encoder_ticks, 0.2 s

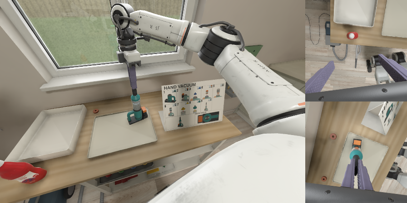R joints 103 25 -88 69 -81 101 -43, 553 -157 930, 0 0 -100, -100 3 0, 8. L joints -17 130 31 102 129 -90 29, 396 341 1009, 0 0 -100, 0 -100 0, 128. Torso joints 236. Base. Head -28 43. Camera 141 -39 1210, 64 -35 -68, -48 -88 0
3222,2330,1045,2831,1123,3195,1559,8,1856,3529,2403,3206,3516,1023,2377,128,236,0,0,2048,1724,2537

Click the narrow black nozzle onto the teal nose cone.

3222,2329,1045,2831,1125,3196,1556,0,1857,3530,2404,3204,3518,1021,2376,128,235,0,0,2048,1724,2538
